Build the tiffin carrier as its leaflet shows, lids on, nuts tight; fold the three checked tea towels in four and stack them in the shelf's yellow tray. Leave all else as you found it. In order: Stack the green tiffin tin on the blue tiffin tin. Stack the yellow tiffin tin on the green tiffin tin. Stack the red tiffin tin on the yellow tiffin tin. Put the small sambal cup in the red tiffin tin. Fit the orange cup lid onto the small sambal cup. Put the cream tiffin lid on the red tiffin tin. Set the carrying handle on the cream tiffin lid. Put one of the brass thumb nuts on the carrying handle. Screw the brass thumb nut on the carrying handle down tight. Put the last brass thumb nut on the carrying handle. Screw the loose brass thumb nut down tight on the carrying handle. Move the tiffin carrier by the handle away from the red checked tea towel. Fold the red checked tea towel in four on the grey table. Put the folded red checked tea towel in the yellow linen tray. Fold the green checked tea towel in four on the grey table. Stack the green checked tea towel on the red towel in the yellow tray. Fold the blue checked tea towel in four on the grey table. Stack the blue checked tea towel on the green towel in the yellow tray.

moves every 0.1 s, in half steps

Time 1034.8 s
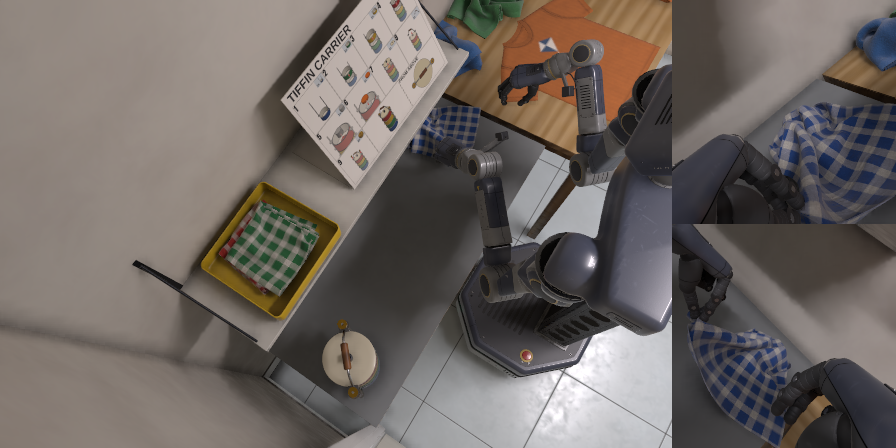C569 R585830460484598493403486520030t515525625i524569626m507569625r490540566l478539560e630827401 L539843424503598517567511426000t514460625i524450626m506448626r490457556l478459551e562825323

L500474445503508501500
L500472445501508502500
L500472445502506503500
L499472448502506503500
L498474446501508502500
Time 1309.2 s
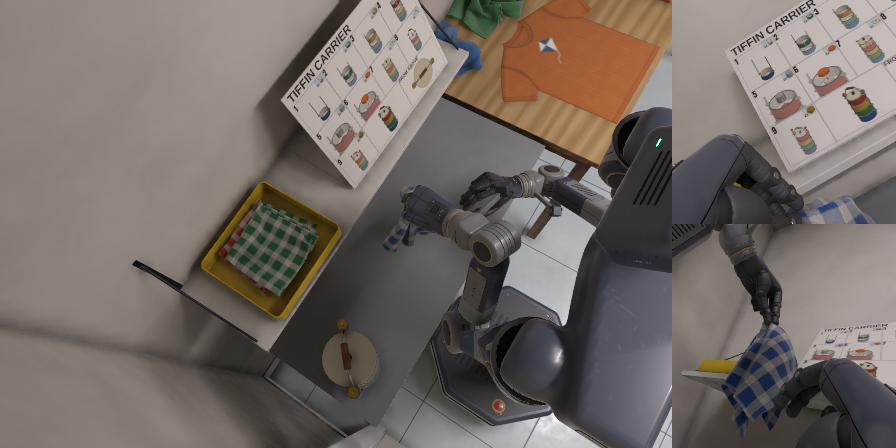C569 R544805368416531456459410514043t515518624i524577625m507576625r490540566l478539559e634784332 L509755353478591534577538448000t515463625i524451625m503453624r489457556l478458551e533788289

R494494506490488481500i500498500
R496494508490488481500i500499500
R497494507490486481500t500505499i500497499m500497499
R496494505490488481500t500501500i500498500m500498500e497506521
R494494506490488481500t500506499i500497499m500496499
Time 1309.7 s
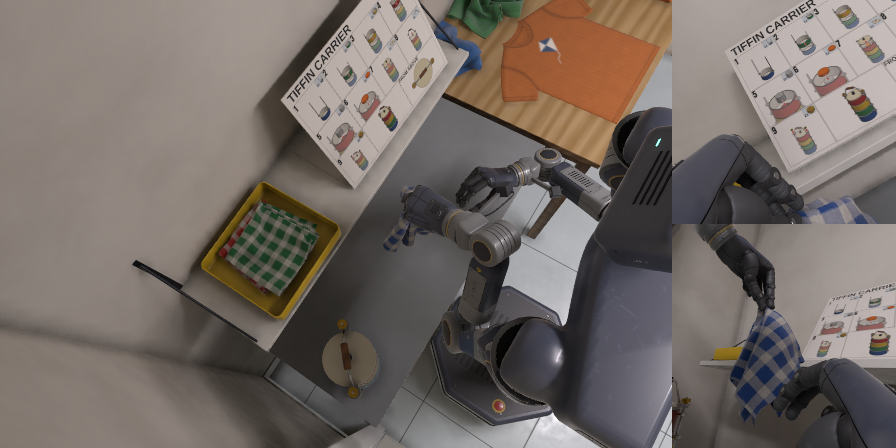C569 R542804370429541443441421517038t515521624i524574625m507574625r490540566l478539559e634785336 L509755353478591534577538448000t515463625i524451625m503453624r489457556l478458551e533788289

R494494506490488481500t499500500i500499500m500499500
R496494508491488482500t500505499i500498500m500497499
R494494506489486483500t500499501i500499501m500499501r500500501
R496496505488486482500t500504500i500498500m500498500r500500499
R496496505488488479500t500498501i500499500m500500501r500500501
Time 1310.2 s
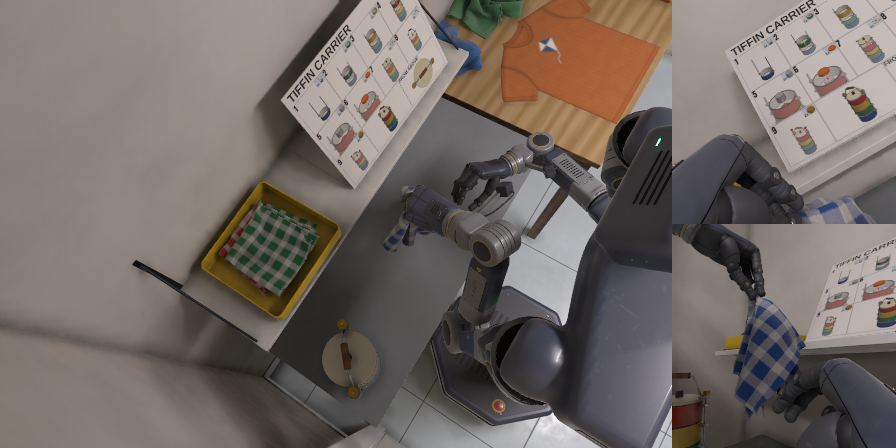C569 R541804372445545430426435516032t515524624i524571625m506571625r490540566l478539559e628788341 L509755353478591534577538448000t515463625i524451625m503453624r489457556l478458551e533788289

R493496504488490482500
R492496503486492483500t500499500r500500501
R493498500485494484500t500499500m500499500
R492498498483498485500t500501500
R492498498481500486500i500499500
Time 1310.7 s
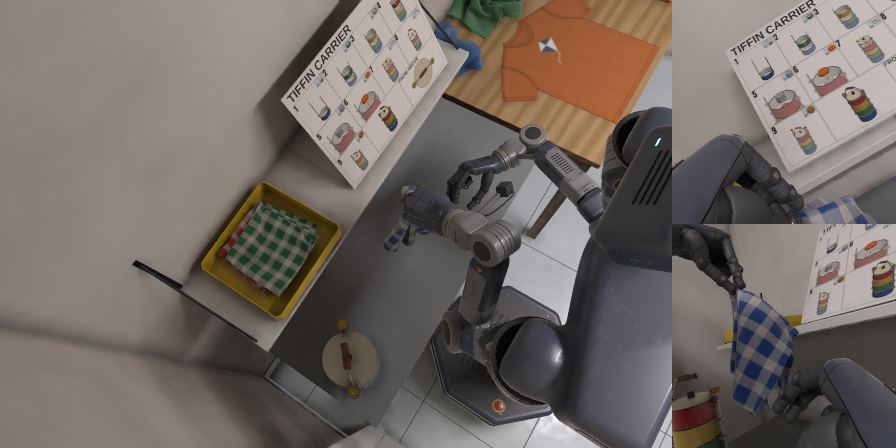C569 R539803372456541420416450521033t515523624i524571625m506571626r490540566l478539559e622790344 L509755353478591534577538448000t515463625i524451625m503453624r489457556l478458551e533788289

R491498497482502488500t499500500i500501500
R491498497482502488500t500501500i500499500
R493498497481502486500t499500500i500501500m500499500
R492500498482502488500t501505499i500498500m500497499r500500499
R491500497482502488500t500501500m500499500
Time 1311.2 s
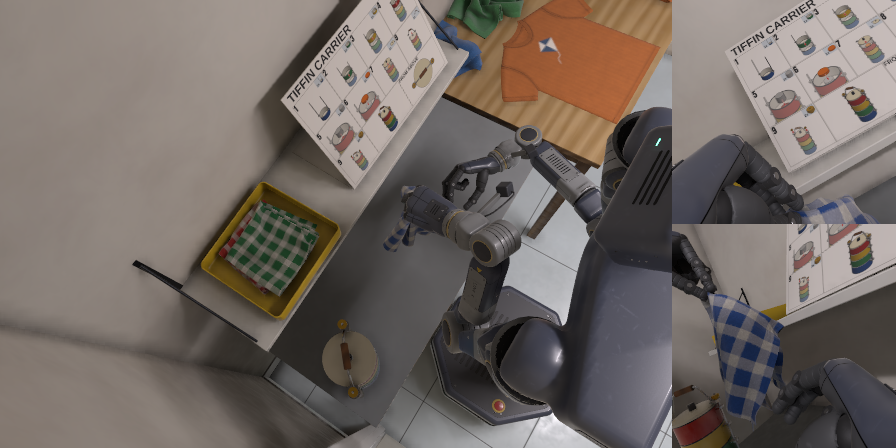C569 R537802372459532415411465530029t515526624i524570625m506569625r490540566l478539559e621791345 L509755353478591534577538448000t515463625i524451625m503453624r489457556l478458551e533788289

R491498497481500486500t501505499i500498500m500497499
R492498496481500486500t500499500m500500501
R493500497482502488500t500503500i500499500m500498500
R492500498482502488500t500497501i500501500m500501500
R491498497482502488500t500499501i500499501
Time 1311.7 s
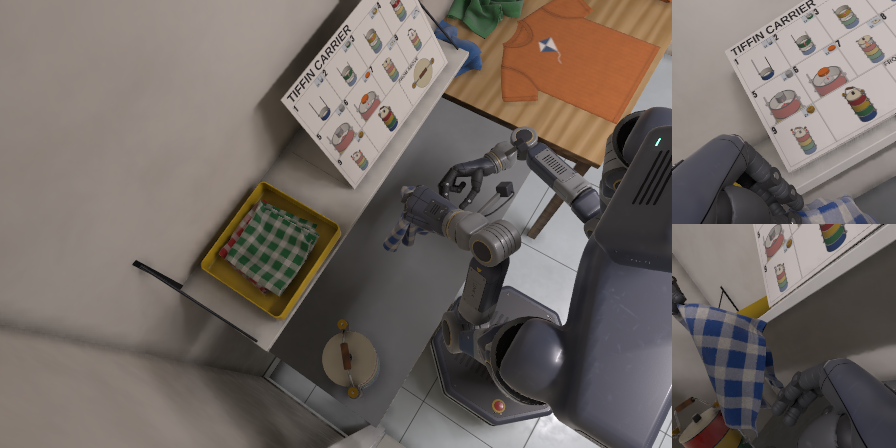C569 R534802372461521410408482536027t515527624i524569625m506568625r490540566l478539559e620791345 L509755353478591534577538448000t515463625i524451625m503453624r489457556l478458551e533788289

R491498497482500488500i500501500m500501500
R492500496481500486500i500498500
R492500496481502486500m500499500
R493500497483502485500
R493498497484502487500t500502500
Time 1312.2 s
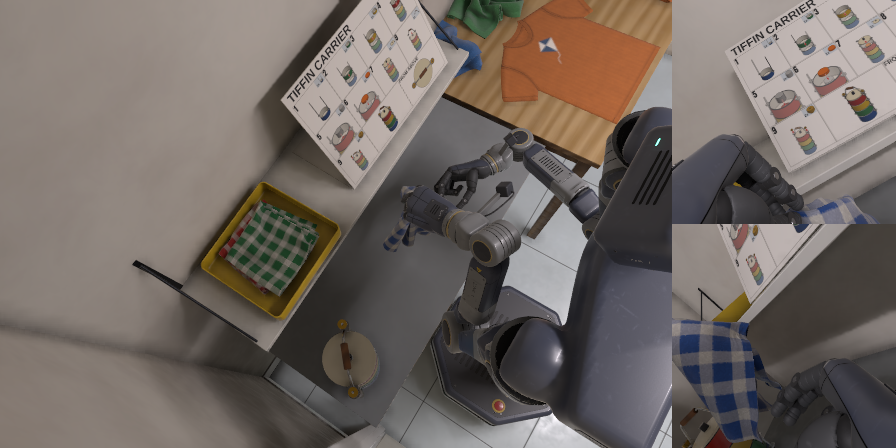C569 R532802371462510408408501538027t515526625i524567625m506568625r490540566l478539559e619791346 L509755353478591534577538448000t515463625i524451625m503453624r489457556l478458551e533788289

R492498498482502488500t500501500m500499500
R492500496482500488500t500502500
R492500496482500488500t500500499i500499500
R493498497482502488500
R495498496487502492500
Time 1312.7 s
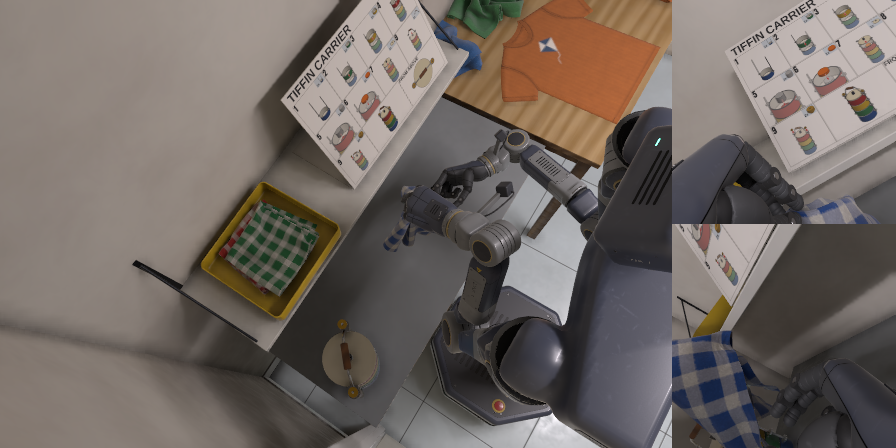C569 R529801371461498408409518538025t515527624i524567625m506567625r490540566l478539559e618791346 L509755353478591534577538448000t515463625i524451625m503453624r489457556l478458551e533788289

R498500497491500494500
R499500498t500500501
hold
R501498497
hold
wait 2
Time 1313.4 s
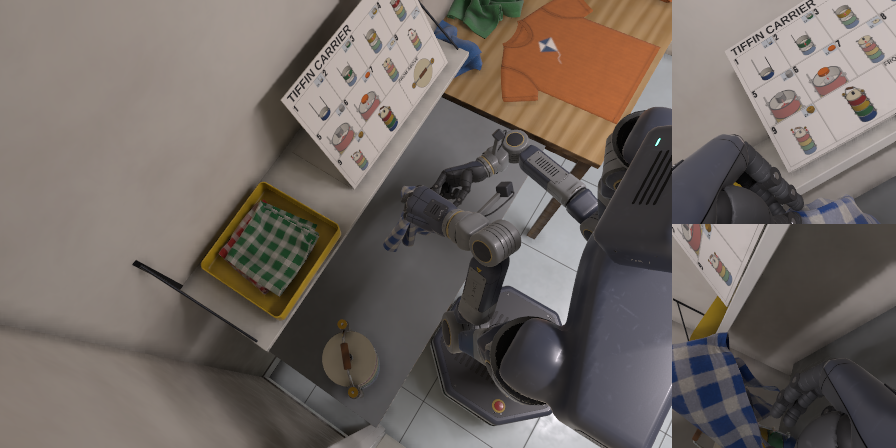C569 R529801371462496408409521537025t515527625i524566625m506567625r490540566l478539559e618791346 L509755353478591534577538448000t515463625i524451625m503453624r489457556l478458551e533788289

R499498491
R496498483
R495498482
R494500480
R494498480
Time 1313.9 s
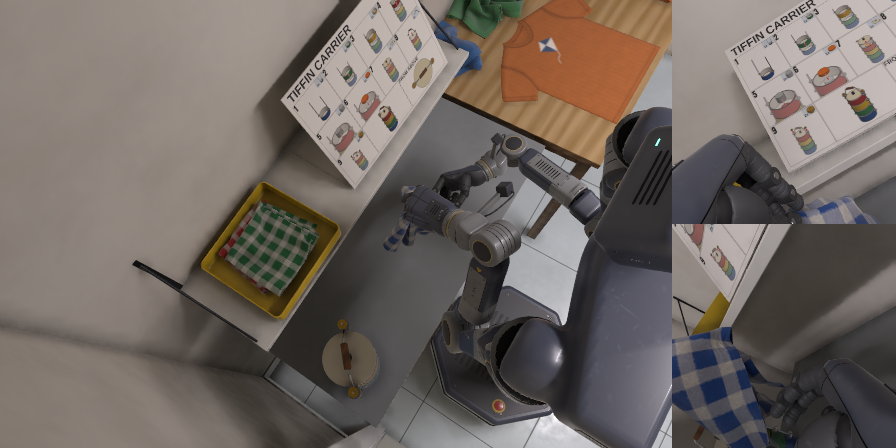C569 R527801367462496408409521537025t515527625i524566625m506567625r490540566l478539559e621791346 L509755353478591534577538448000t515463625i524451625m503453624r489457556l478458551e533788289

R494498480
R494498480
R495500482
R495498482e516496506
R496498483
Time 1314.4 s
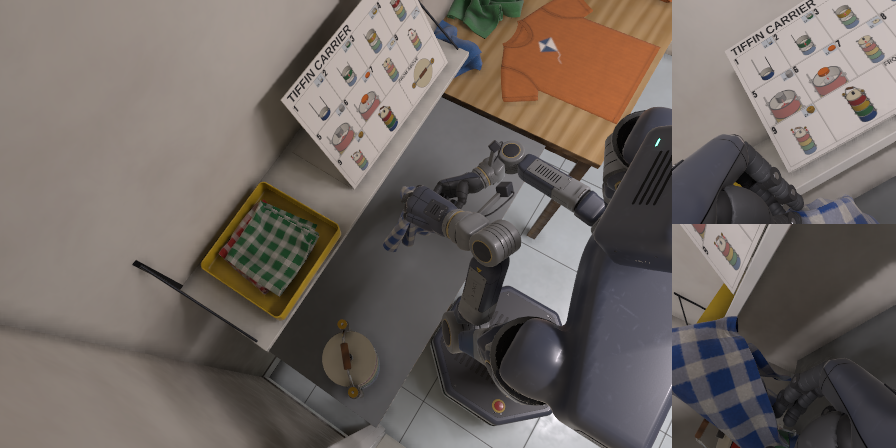C569 R525801362462496408409521537025t515527625i524566625m506567625r490540566l478539559e624790346 L509755353478591534577538448000t515463625i524451625m503453624r489457556l478458551e533788289

R498498489
hold
hold
R501500497t500505500i500496500m500496500
R499500496t500506500i500495500m500495500
Rt500506500i500495500m500495500
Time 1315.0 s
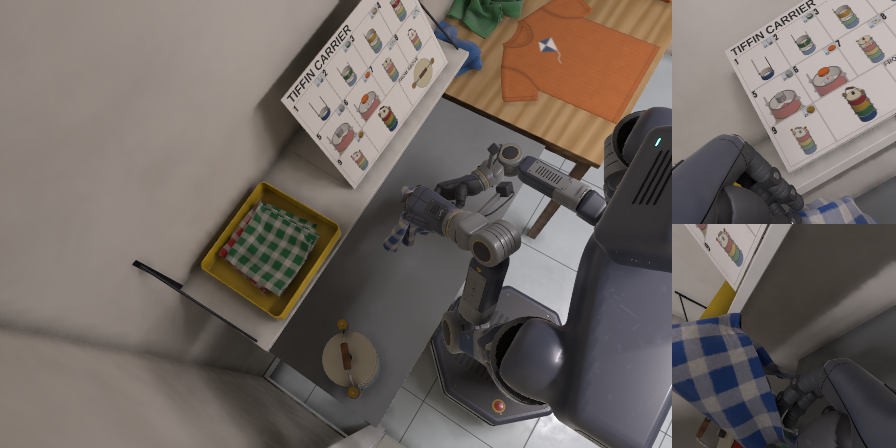C569 R525801361462496408409521537018t515531625i524563625m506564625r490540566l478539559e625790347 L509755353478591534577538448000t515463625i524451625m503453624r489457556l478458551e533788289

R501498494t500506500i500495500m500495500
Rt500505500i500495500m500495500
Rt500506500i500495500m500495500
Rt500506500i500495500m500495500
Rt500506500i500495500m500495500
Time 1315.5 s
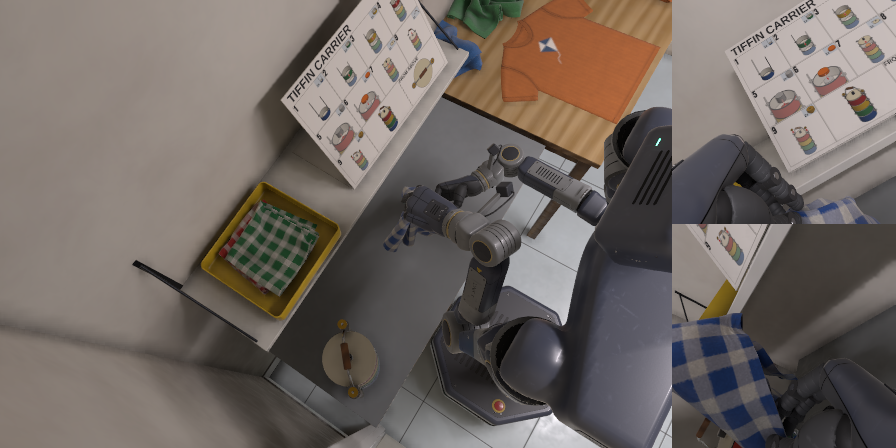C569 R525801361462496408409521537003t515539625i524556626m506556625r490540566l478539559e626790347 L509755353478591534577538448000t515463625i524451625m503453624r489457556l478458551e533788289

Rt500507500i500494500m500495500
Ri500493499m500494499
Rt500508498i499492498m500493499
Rt500504498m500493499
Rt500511497i498496498m499497498
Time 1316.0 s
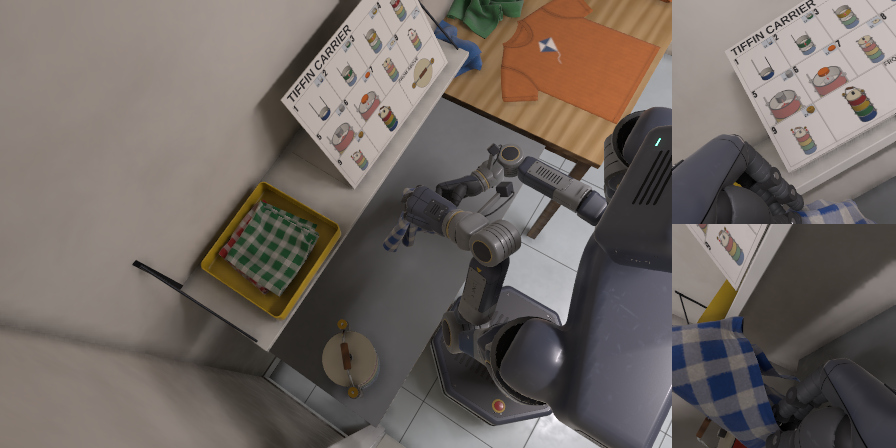C569 R525801361462496408409521537000t515538626i525552626m507552627r490540566l478539559e626790347 L509755353478591534577538448000t515463625i524451625m503453624r489457556l478458551e533788289

Rt501519494i497493497m499494496r500500499l501500499
Rt502527491i497490496m498492494r500500497l501500497
Rt503528490i496488496m499489494
Rr500500497
Rr500500497l501501498
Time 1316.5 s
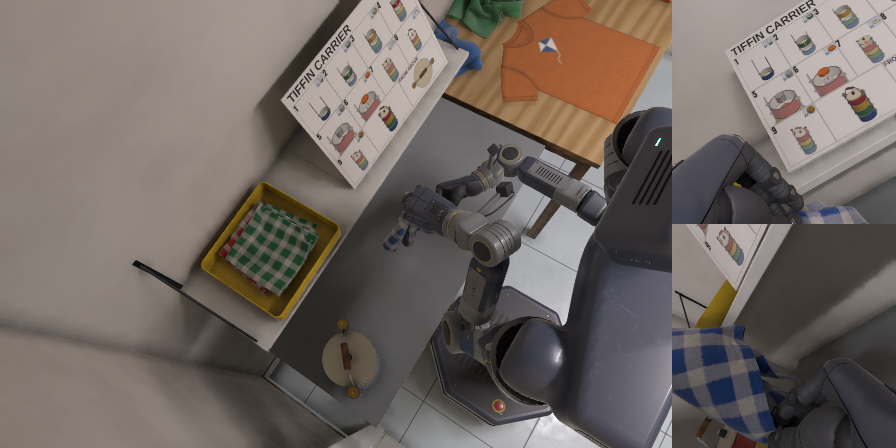C569 R525801361462496408409521537000t514542626i524552626m507553626r490540563l479539557e626790347 L509755353478591534577538448000t515463625i524451625m503453624r489457556l478458551e533788289

Ri497488495l501501498
Rr500500497l500501498
Rr500500497l500500498
Rl500500498
Rr500501498l500500498
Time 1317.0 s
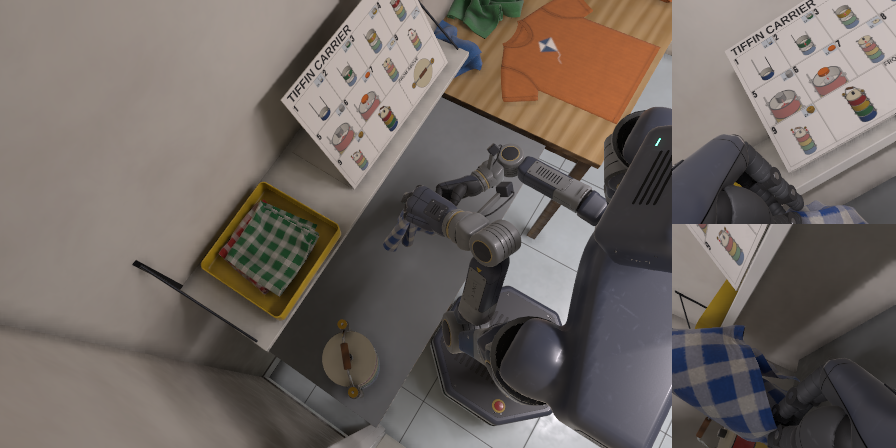C569 R525801361462496408409521537000t515542626i525552626m508553626r491540559l479540553e626790347 L509755353478591534577538448000t515463625i524451625m503453624r489457556l478458551e533788289

Rl500501498
Rr499501499
Rr499501499
Rl500501499
Rr500501499
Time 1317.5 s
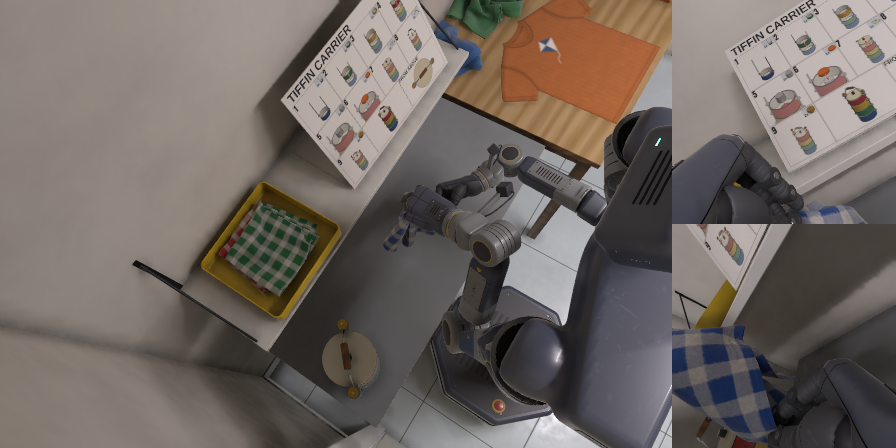C569 R525801361462496408409521537000t515542626i525552626m508553626r490541557l478541551e626790347 L509755353478591534577538448000t515463625i524451625m503453624r489457556l478458551e533788289

Rr500501499
Rr500502499
hold
hold
hold
hold
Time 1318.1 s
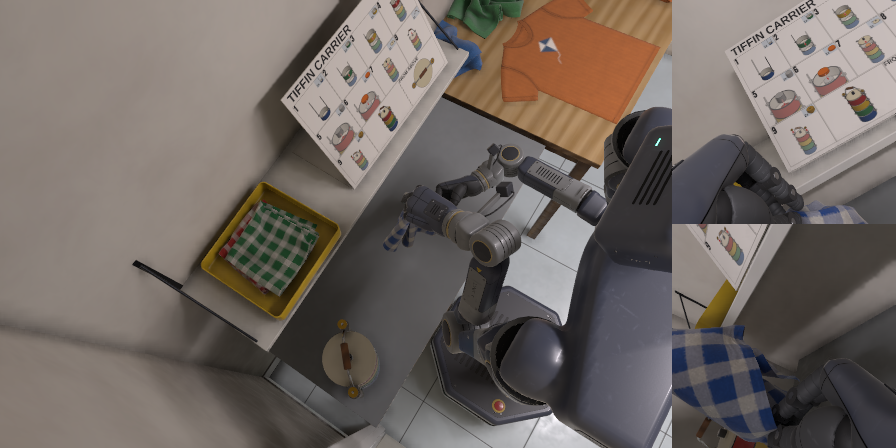C569 R525801361462496408409521537000t515542626i525552626m508553626r490543556l478542551e626790347 L509755353478591534577538448000t515463625i524451625m503453624r489457556l478458551e533788289

R503494501503500501500
R505488504508500502500
R507484507511498502500
R507482507509498503500
R507482507509498503500
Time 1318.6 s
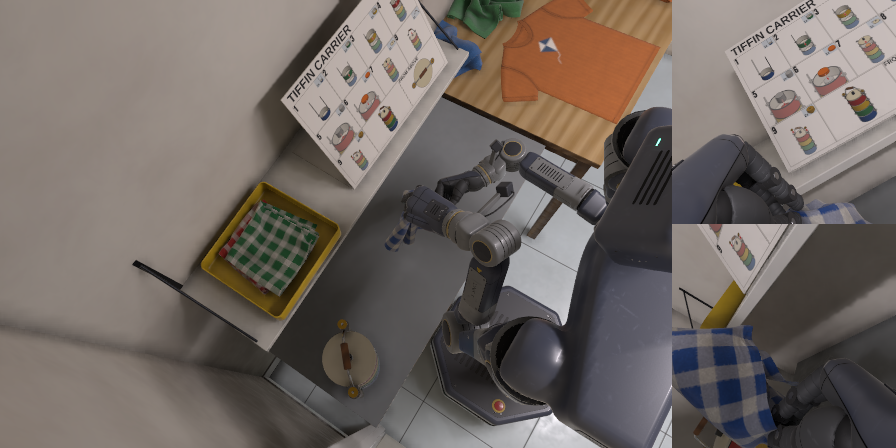C569 R526798362462502407409517537000t515542626i525552626m508553626r490543556l478542551e625790347 L509755353478591534577538448000t515463625i524451625m503453624r489457556l478458551e533788289

R507482507511498502500
R507482507511500502500
R509482506509500503500
R509484506511498505500
R507482507512498504500
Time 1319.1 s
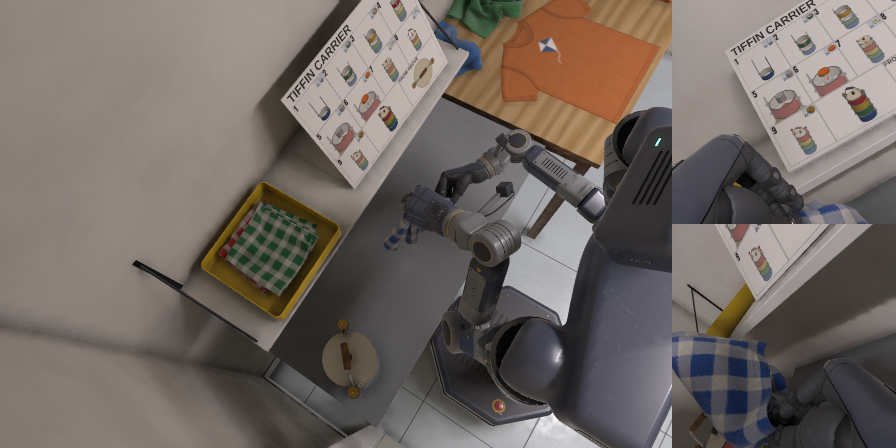C569 R528794365463510408408511538000t515542626i525552626m508553626r490543556l478542551e624790346 L509755353478591534577538448000t515463625i524451625m503453624r489457556l478458551e533788289

R507484507513500501500
R508484509514500503500
R510484508512500504500
R510484508512500504500
R508486509514500503500
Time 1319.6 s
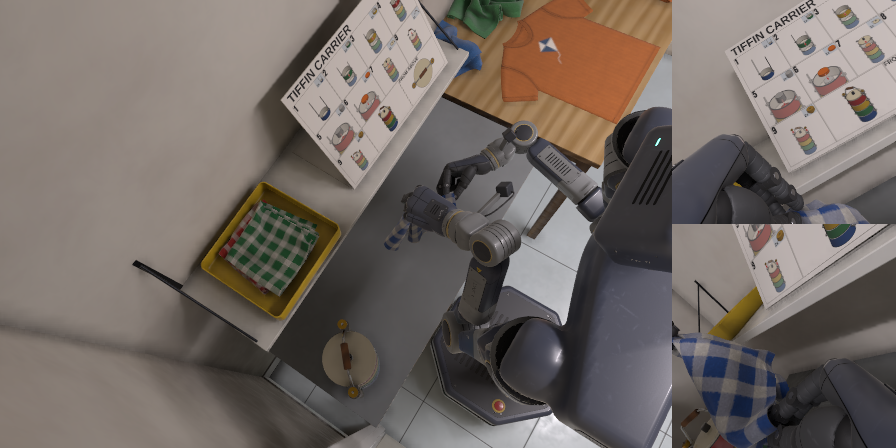C569 R530790368463520409408504539000t515542626i525552626m508553626r490543556l478542551e623790346 L509755353478591534577538448000t515463625i524451625m503453624r489457556l478458551e533788289

R508484509514500503500
R510484508514500503500
R510484508514500503500
R509486506512500504500
R507486507512500504500
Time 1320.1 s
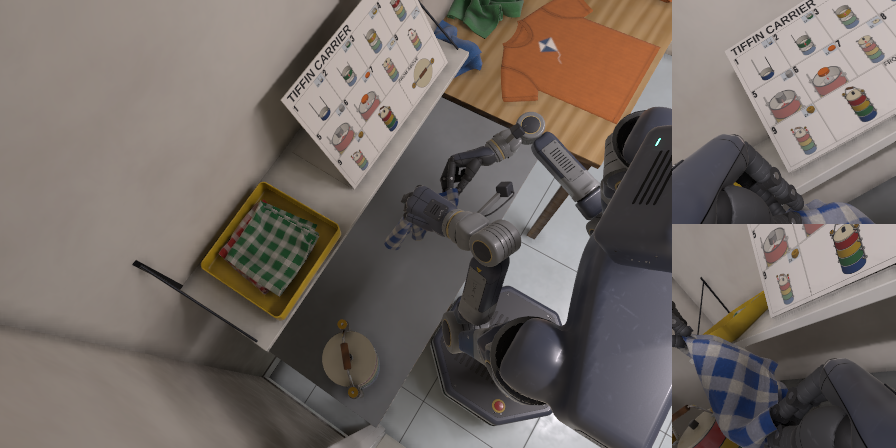C569 R532786371462531413408496539000t515542626i525552626m508553626r490543556l478542551e621791346 L509755353478591534577538448000t515463625i524451625m503453624r489457556l478458551e533788289

R508484509514500503500
R510484508513498501500
R509488506511498502500
R506490506509500503500
R504492502
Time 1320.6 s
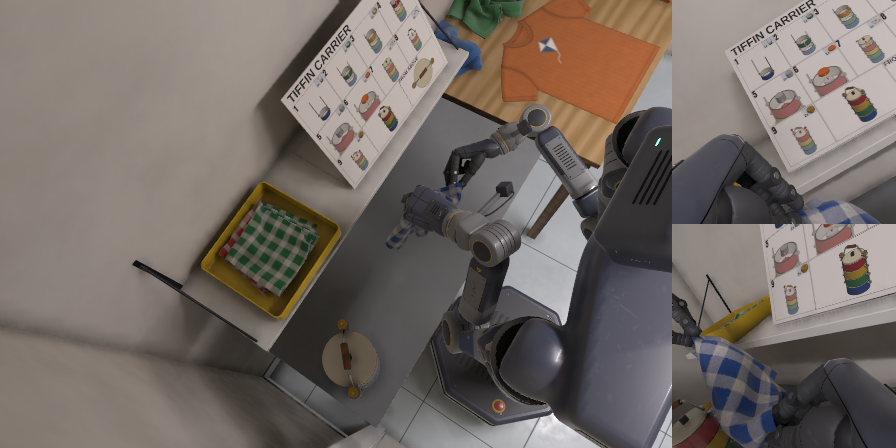C569 R534783373462540417408490538000t515542626i525552626m508553626r490543556l478542551e618791346 L509755353478591534577538448000t515463625i524451625m503453624r489457556l478458551e533788289

hold
hold
hold
hold
hold
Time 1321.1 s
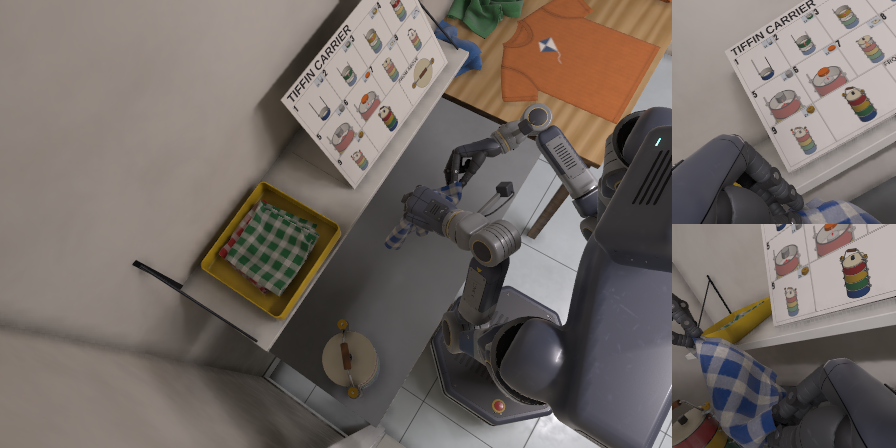C569 R534783374461540417408490538000t515542626i525552626m508553626r490543556l478542551e618791346 L509755353478591534577538448000t515463625i524451625m503453624r489457556l478458551e533788289

R499500496
hold
R502498496502500499500
hold
hold
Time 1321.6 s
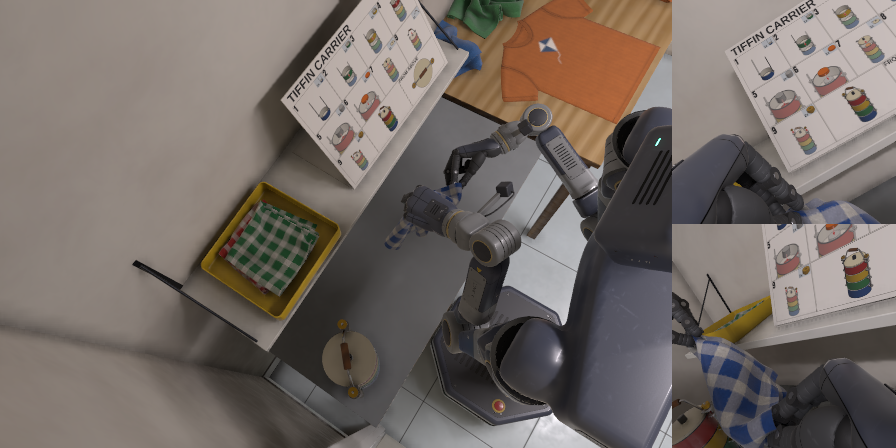C569 R534783373462540417408490538000t515542626i525552626m508553626r490543556l478542551e618791346 L509755353478591534577538448000t515463625i524451625m503453624r489457556l478458551e533788289

hold
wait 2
R503494501504500502500
R507488503508502504500
R508484504511502505500
R508482504512502504500
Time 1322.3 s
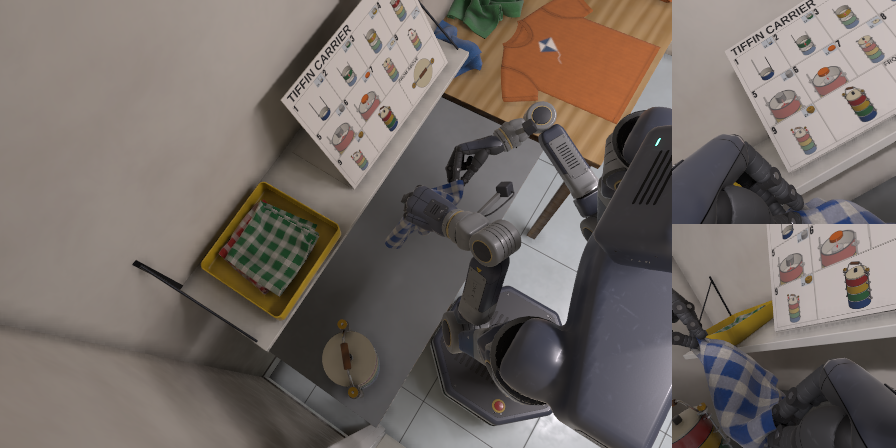C569 R535781375460544420409485538000t515542626i525552626m508553626r490543556l478542551e618791346 L509755353478591534577538448000t515463625i524451625m503453624r489457556l478458551e533788289

R508482504512502504500
R508482504513504506500
R508482504513504506500
R509482506513502506500
R509482506513502506500
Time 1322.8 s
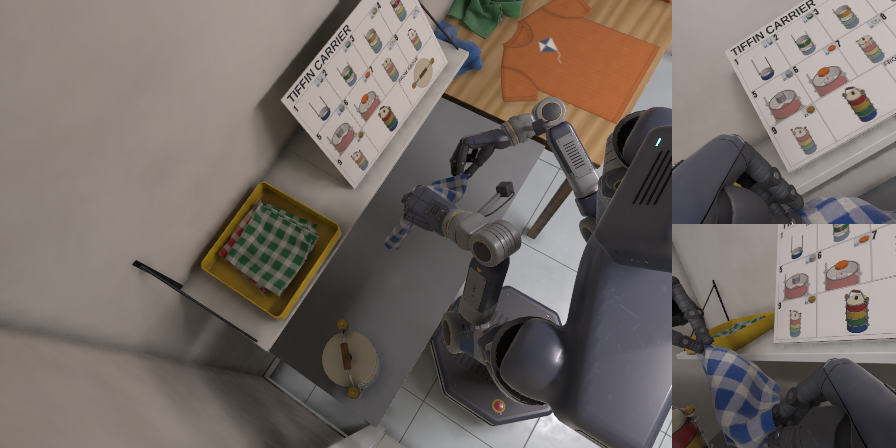C569 R537776377455552427411476538000t515542626i525552626m508553626r490543556l478542551e617791346 L509755353478591534577538448000t515463625i524451625m503453624r489457556l478458551e533788289

R508482504512502504500
R508482504512502504500
R508482504513502506500
R509482503513502506500
R509482503512502504500
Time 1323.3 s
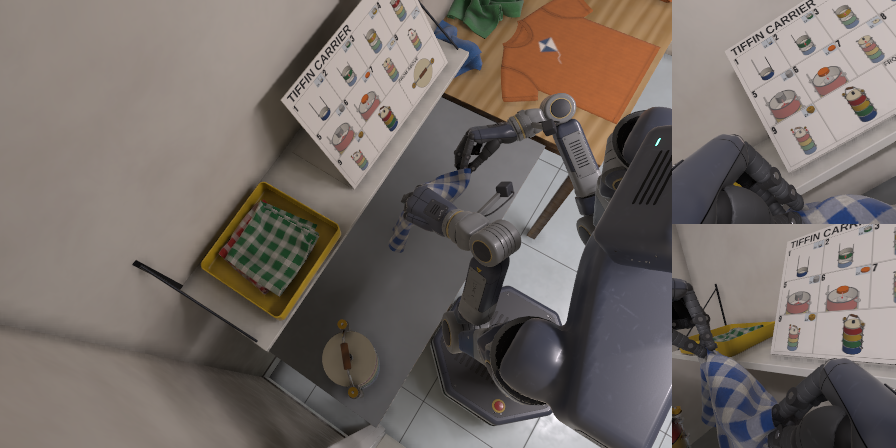C569 R539772379452559435412468536000t515542626i525552626m508553626r490543556l478542551e616792346 L509755353478591534577538448000t515463625i524451625m503453624r489457556l478458551e533788289

R508482504512504504500
R507482503513504506500
R508480502513504506500
R507480500512504504500
R507480500512504504500
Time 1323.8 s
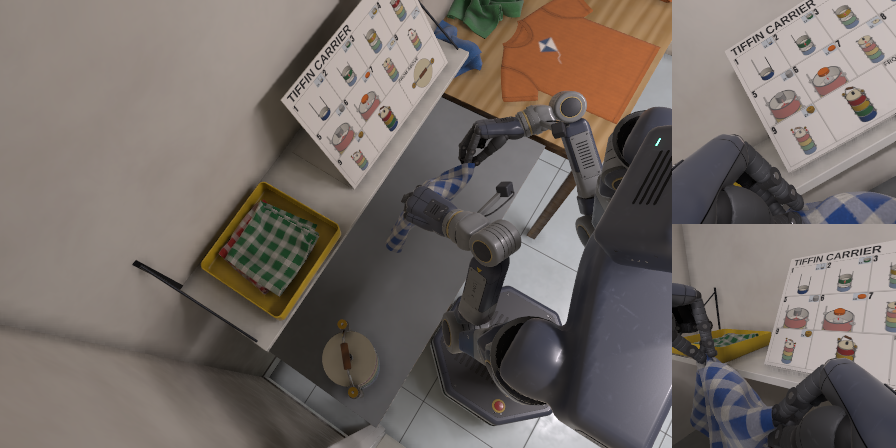C569 R540767381447564444415460535000t515543626i525552626m508553626r490543556l478542551e615792345 L509755353478591534577538448000t515463625i524451625m503453624r489457556l478458551e533788289

R506480501512504504500
R506478498512504504500
R506478498512506504500
R506480498513506506500
R506480498512504507500
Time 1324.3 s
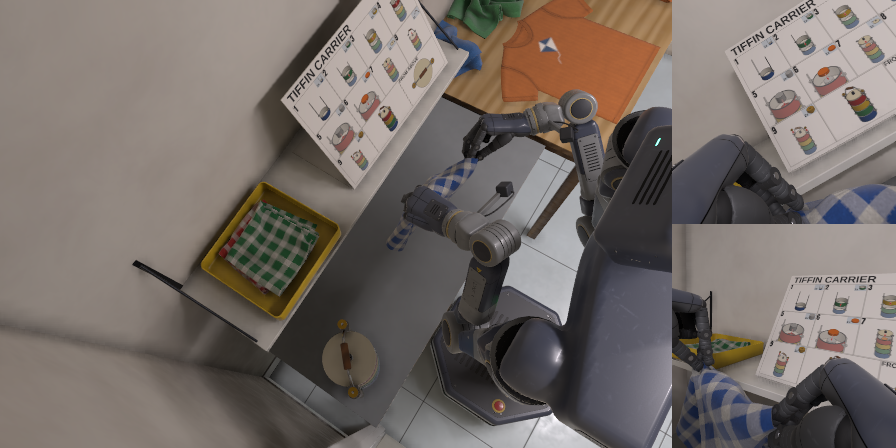C569 R541762381442568455419453534000t515543626i525552626m508553626r490543556l478542551e615792345 L509755353478591534577538448000t515463625i524451625m503453624r489457556l478458551e533788289

R506478498511504505500
R506478498512506504500
R506480498512506504500
R506480498512504504500
R506482498511504502500
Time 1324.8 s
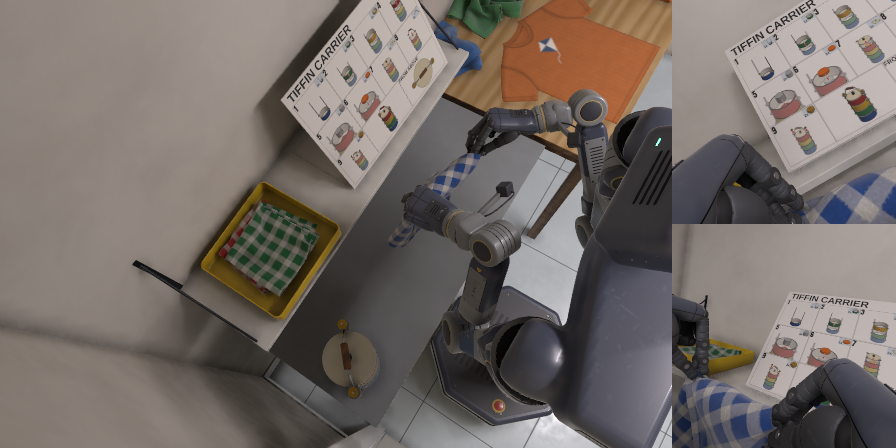C569 R542756382437570466422446532000t515543626i525553626m508553626r490543556l478542551e614792345 L509755353478591534577538448000t515463625i524451625m503453624r489457556l478458551e533788289

R505486497508504502500
R503490498504502502500
hold
hold
hold
R502500496
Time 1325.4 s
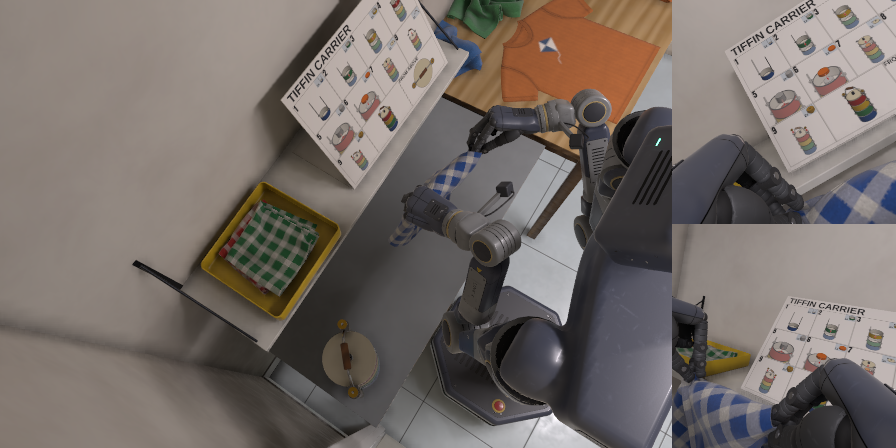C569 R543755382436570468423444532000t515543626i525553626m508553626r490543556l478542551e614792345 L509755353478591534577538448000t515463625i524451625m503453624r489457556l478458551e533788289

hold
hold
hold
hold
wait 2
R495500496502500499500 L499504496502502496500
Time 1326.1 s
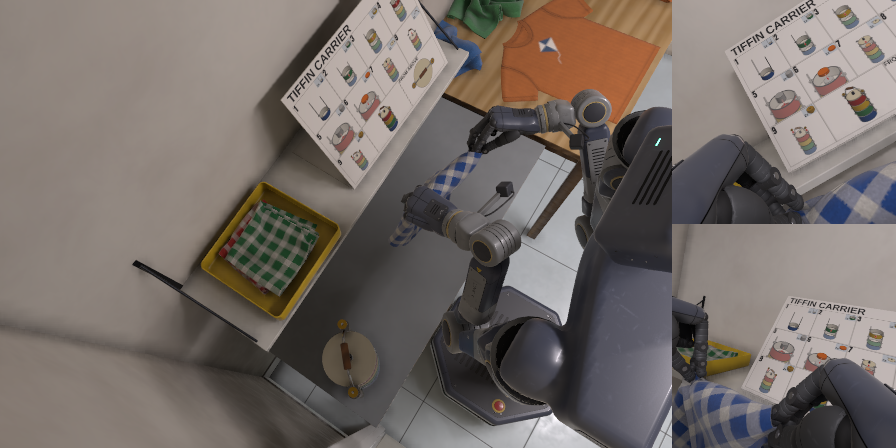C569 R543755382436570468423445532000t515543626i525553626m508553626r490543556l478542551e614792345 L509755353479591534577537448000t515463625i524451625m503453624r489457556l478458551e533788289

R488502493501500497500 L497510492506506494500
R485502491499500496500 L495516492507508493500
R485502491501500494500 L493518490508506490500
R483502492501500494500 L494520487508506490500
R483504492501500494500 L492520488508508490500
